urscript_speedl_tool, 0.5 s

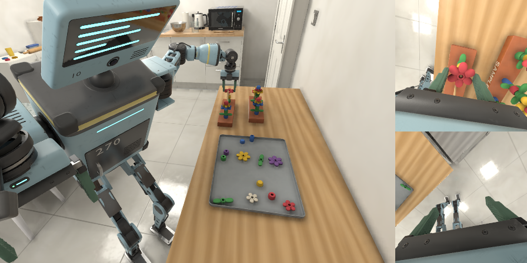R -239 284 171, 0 100 0, -64 0 -77, 110. L 177 526 1179, 0 100 -1, 98 0 -22, 57. Base. Camera 1429, -3 58 81, 100 5 0

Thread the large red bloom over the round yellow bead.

speedl(in_tool([0.000, 0.000, 0.000, 0.00, 0.00, 0.00]), a=5) # right
rq_move(0) # right
speedl(in_tool([0.000, 0.000, 0.047, 0.00, 0.00, 0.00]), a=5) # left
rq_move(89) # left
set_base([0.000, 0.000, 0.000])
